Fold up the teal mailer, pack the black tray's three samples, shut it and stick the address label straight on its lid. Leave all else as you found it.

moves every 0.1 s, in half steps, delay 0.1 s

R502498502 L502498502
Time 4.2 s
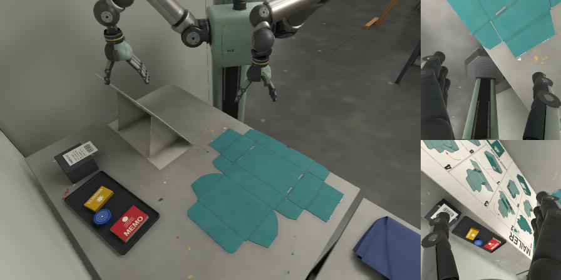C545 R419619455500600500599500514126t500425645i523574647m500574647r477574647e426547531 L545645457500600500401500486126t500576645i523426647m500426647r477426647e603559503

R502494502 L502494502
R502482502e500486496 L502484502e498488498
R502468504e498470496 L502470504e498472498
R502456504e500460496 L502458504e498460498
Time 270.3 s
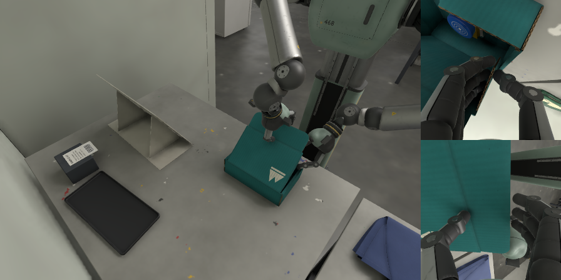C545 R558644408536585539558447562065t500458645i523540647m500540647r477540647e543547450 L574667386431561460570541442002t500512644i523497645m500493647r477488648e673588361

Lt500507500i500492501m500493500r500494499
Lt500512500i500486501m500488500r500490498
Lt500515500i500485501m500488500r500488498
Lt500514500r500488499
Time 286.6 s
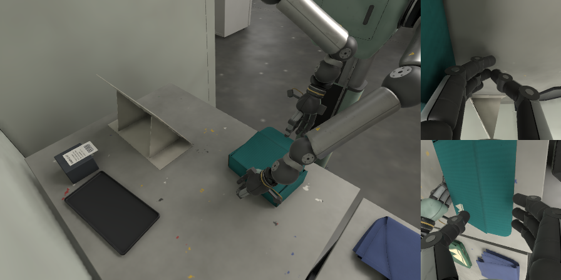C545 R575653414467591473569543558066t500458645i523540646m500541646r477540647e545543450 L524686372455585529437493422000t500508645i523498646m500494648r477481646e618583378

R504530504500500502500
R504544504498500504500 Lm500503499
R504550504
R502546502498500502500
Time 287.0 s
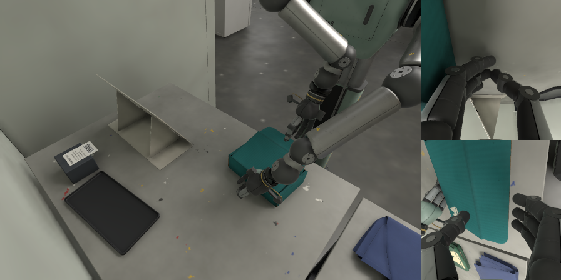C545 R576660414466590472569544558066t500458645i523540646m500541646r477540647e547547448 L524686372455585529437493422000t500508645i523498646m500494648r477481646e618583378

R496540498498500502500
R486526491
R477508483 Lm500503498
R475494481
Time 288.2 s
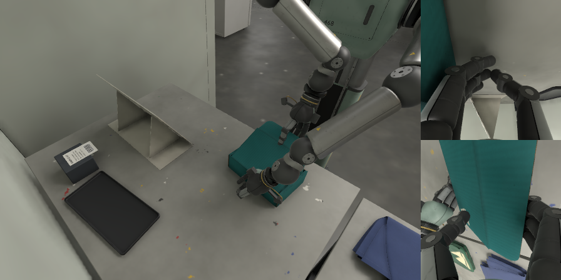C545 R568656408465589471568545557065t500458645i523540646m500541646r477540647e543545451 L524686372455585529437493422000t500508645i523498646m500493647r477481646e618583378

R492464496
R490466495
R490468493
R488468491
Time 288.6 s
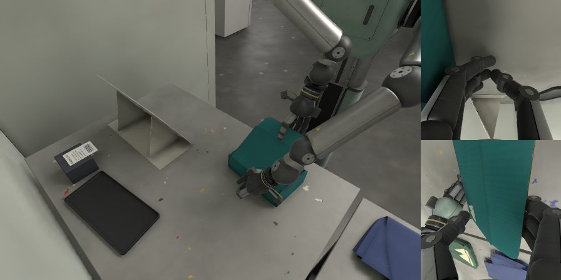C545 R566649406465589471568545557065t500458645i523540646m500541646r477540647e541540453 L524686372455585529437493422000t500508645i523498646m500493647r477481646e618583378

R488468491
R492474496
R496488500
hold
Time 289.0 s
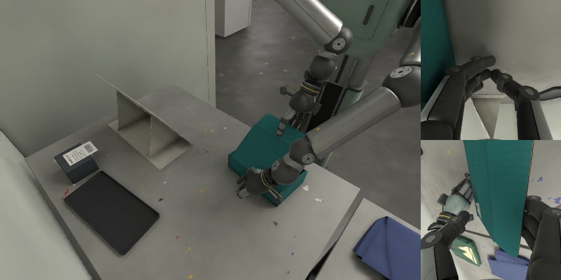C545 R564643404465589471568545557065t500458645i523540646m500541646r477540647e540536456 L524686372455585529437493422000t500508645i523498646m500493647r477481646e618583378

hold
hold
R515498513502500498500
R529498522504500492500
R529498522509500486500
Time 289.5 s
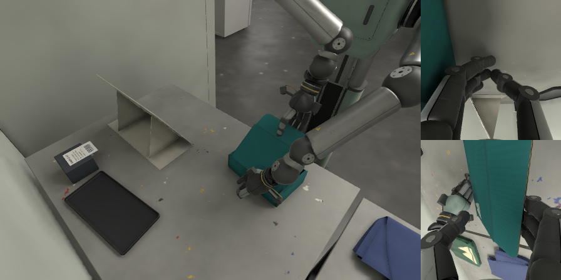C545 R565643405466590472568544558065t500458645i523540646m500541646r477541647e540536456 L524686372455585529437493422000t500508645i523498646m500493647r477481646e618583378

R521498519515500483500
R509498511519500479500
R498498502521500475500e469506522 Lm500504499
R492498496522500473500
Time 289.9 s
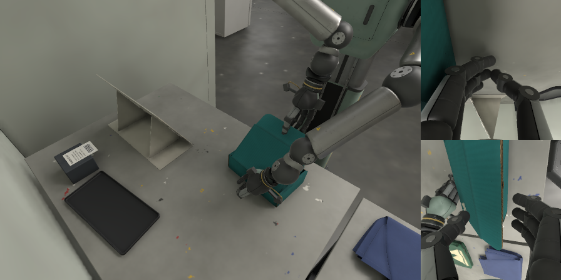C545 R570643409477596481573530562065t500458645i523540646m500541646r477541647e536537458 L524686372455585529437493422000t500508645i523498646m500493647r477481646e618583378

R492498494522500473500
R494500496522500473500
R494502498522502473500
R494508498522502473500
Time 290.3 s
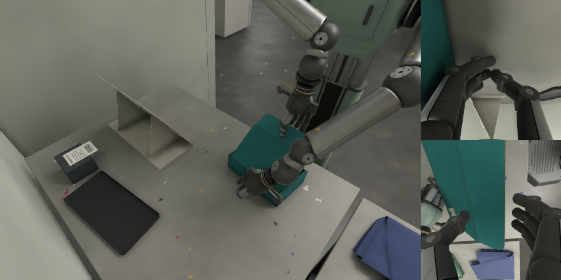C545 R568643407497600498576504565065t500458645i523540646m500541646r477541647e530539462 L524686372455585529437493422000t500508645i523498646m500494647r477481646e618583378

R496512498520500473500
R500516502515500479500
R504520506511500487500
R508520508504500496500
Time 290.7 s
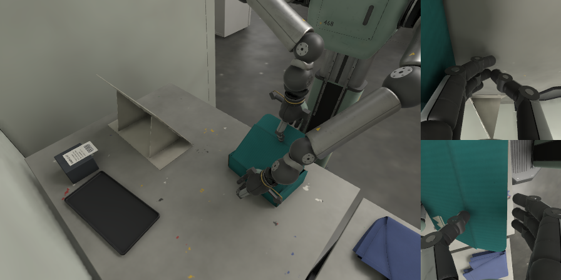C545 R568646407515598512575480563065t500458645i523540646m500541646r477541647e529545461 L524686371455585529437493422000t500508645i523498646m500494647r477481646e618583378

R508516508
R506510506498500502500
hold
hold
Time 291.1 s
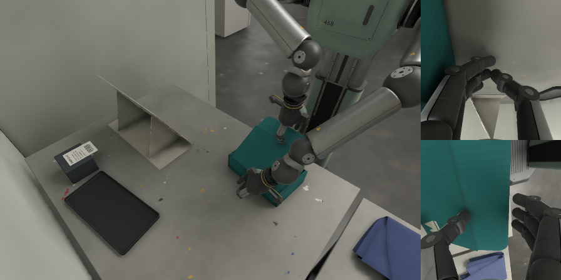C545 R569649408517598514575478563065t500458645i523540646m500541646r477541647e529548460 L524686372455585529437493422000t500508645i523498646m500494647r477481646e618583378

hold
R496500498502500498500
R490504493504500494500
R490506493504500494500
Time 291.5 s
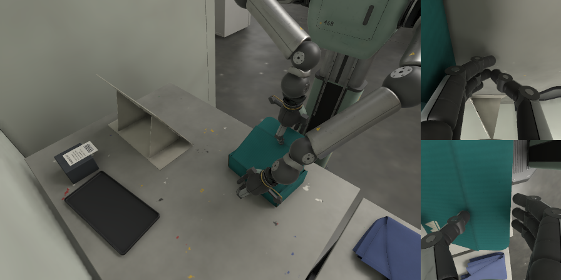C545 R568650407518597515574477563065t500458645i523540646m500541646r477541647e529548460 L524686372455585529437493422000t500508645i523498646m500494647r477481646e618583378

R490504493504500494500
R492504496
Rr500497500
Ri500496500m500496500
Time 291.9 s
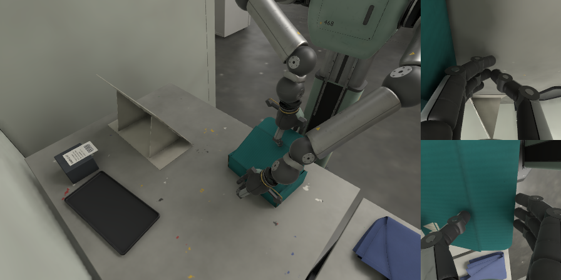C545 R567650406521596517573473562068t500458645i523544646m500544646r477544647e530549459 L524686371455585529437493422000t500508645i523498646m500494647r477483646e618583378

Rr500495500
R496502500500500502500i500495501m500495501
R494504500494500508500t500499501i500494501m500494501r500494500
R492506498487500515500i500493500
R494506500485500519500m500493500r500493500
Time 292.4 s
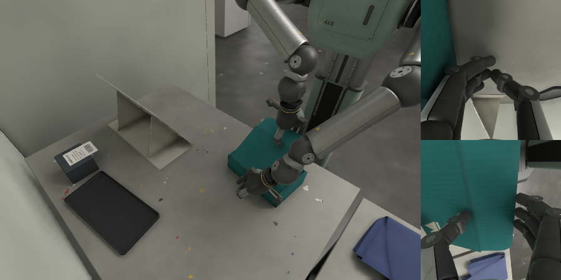C545 R567651406518597515574477563068t500458645i523544647m500544647r477544647e530549459 L524686371455585529437493422000t500508645i523498646m500494647r477483646e618583378

R498508502485500519500t500499500i500492499m500492499r500492499
R498508504485500517500i500491499m500491499
R498508502485500517500i500491499r500491499
R498510502483500519500i500491499m500491499e506492496
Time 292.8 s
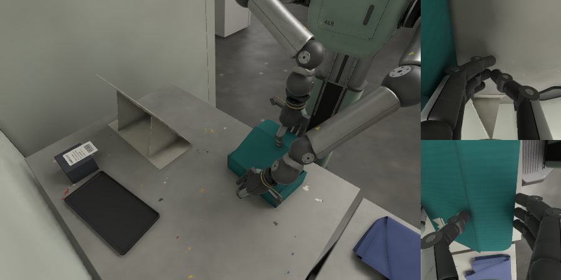C545 R567652406505600504576493565068t500457645i523542647m500542647r477542646e529547460 L524686371455585529438493422000t500508645i523498646m500494647r477485646e618583378

R498512502483500521500e510492493
R500512504481500523500t500501500r500492500e515494489
R498512502483500521500i500491500m500492500
R496508500489500513500t500502500 Lm500503499
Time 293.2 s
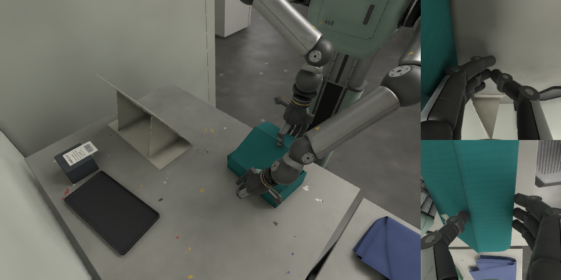C545 R568655407491599492575513564067t500456645i523541646m500540646r477540646e531545459 L524686371455585529438493422000t500508645i523498646m500494647r477485646e617583379

Rt500503500
hold
Rt500504500
R494500498496500504500
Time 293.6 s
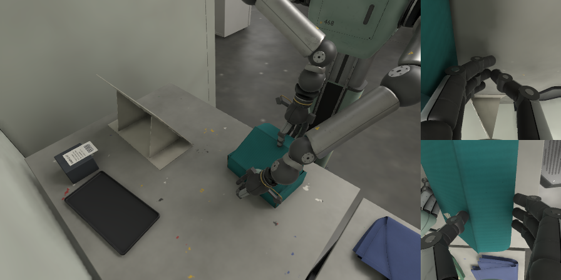C545 R568655407488599489575517564067t500456645i523541647m500540647r477540646e532545458 L524686371455585529438494422000t500508645i523498646m500493648r477485646e617583379

R494504498491502512500
R494508496485502521500t500505500r500494500
R496510494481502525500
R494510492481502523500
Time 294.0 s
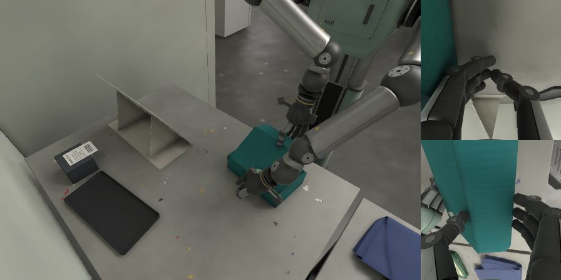C545 R568656407478596482573528562066t500457645i523541647m500540647r477540647e535545456 L524686371455585529437494422000t500508645i523498646m500493648r477485646e617583379

R485516487483500521500
R475522481485500517500t500505500
R469522476496500504500
R469518478509500488500t500507500i500490499 L506504508498500502500
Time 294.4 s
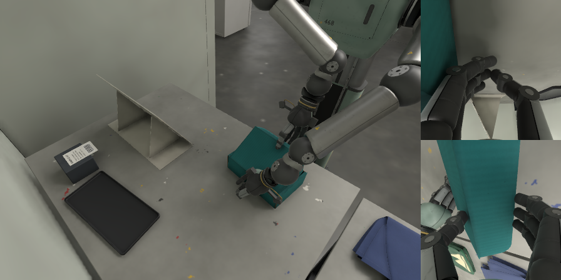C545 R566660404466590472569544558070t500455645i523542647m500542647r477542647e541547451 L524686371455585529437494422000t500508645i523499646m500493648r477485646e617583379

R467516478515502481500t500509500
R471514482515502479500t500506500
R475516485517500479500t500506500
R479514485515500481500
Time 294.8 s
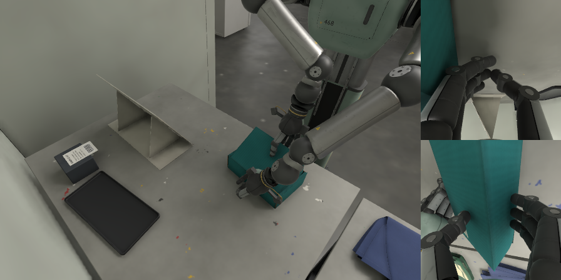C545 R560663400479596482574528561060t500460645i523537646m500537647r477538647e535550455 L524686371455585529437493422000t500508645i523498646m500493648r477484646e618583378

R488518493507500490500t500502500i500496499m500497499r500497499
R500522504498500502500i500497499r500498499
R506522508i500498499m500498499r500499499 Lt500497499m500504498
R506520508t500500501i500499500m500499500
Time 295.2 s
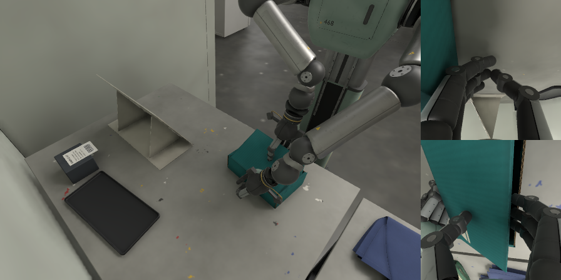C545 R559667399482597485575523562059t500461644i523537646m500537646r477537646e533553456 L524686371455584529437493422000t500508645i523498646m500493648r477484646e618583378

Rt500499501m500499500r500501500
Ri500499500m500499500
Rt500499500m500499500
Ri500498500m500499500 Lt500498499
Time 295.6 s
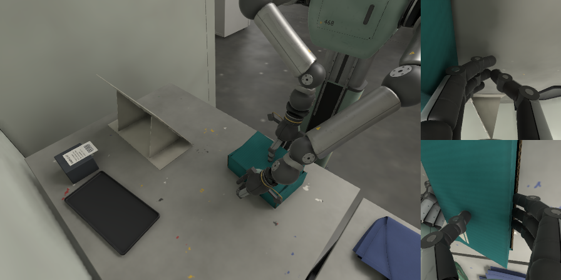C545 R560668399482597485575523562062t500460645i523539646m500539646r477540646e534555455 L524685371455584529437493422000t500508645i523498646m500494647r477484646e618583378

Rt500499500
Rt500499501
hold
Rt500495501i500501501m500502500r500503501
